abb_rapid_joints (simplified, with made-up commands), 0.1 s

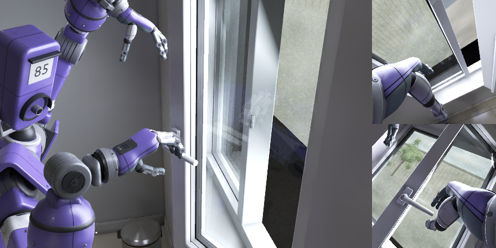R joints 52 63 37 119 86 -79 7, 404 -362 1386, 70 26 -66, 63 21 75, 37, tips 15 20 124, 21 71 125, 4 72 125, -12 72 122. L joints 167 6 -84 52 -78 108 -131, 420 -2 1519, 0 0 -100, -100 0 0, 96, tips 15 12 123, 21 -106 124, 4 -106 125, -13 -107 122. Torso joints 482. Camera 265 -1039 1799, 24 87 -43, 96 -26 -1
T_ROB_R: MoveAbsJ [51.9,63.4,37.0,119.2,86.4,-78.7,7.4], v10, fine, tool0;
T_ROB_R: g_MoveTo 36.7;
T_ROB_R: Set_thumb [15.2,19.9,124.2];
T_ROB_R: Set_index [20.8,71.0,125.4];
T_ROB_R: Set_middle [4.2,72.2,125.3];
T_ROB_R: Set_ring [-12.3,72.1,121.6];
T_ROB_L: MoveAbsJ [166.7,6.4,-84.4,52.3,-78.3,108.2,-131.3], v10, fine, tool0;
T_ROB_L: g_MoveTo 96.0;
T_ROB_L: Set_thumb [15.0,12.0,123.1];
T_ROB_L: Set_index [21.1,-105.7,124.2];
T_ROB_L: Set_middle [4.0,-106.2,125.3];
T_ROB_L: Set_ring [-12.5,-106.9,121.5];
Set_torso [481.5];

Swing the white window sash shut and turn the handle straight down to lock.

T_ROB_R: MoveAbsJ [51.2,61.1,36.8,120.0,85.0,-76.8,6.1], v100, fine, tool0;
T_ROB_R: g_MoveTo 28.9;
T_ROB_R: Set_thumb [15.2,23.9,124.2];
T_ROB_R: Set_index [20.8,66.0,125.5];
T_ROB_R: Set_middle [4.2,67.2,125.3];
T_ROB_R: Set_ring [-12.3,67.1,121.6];
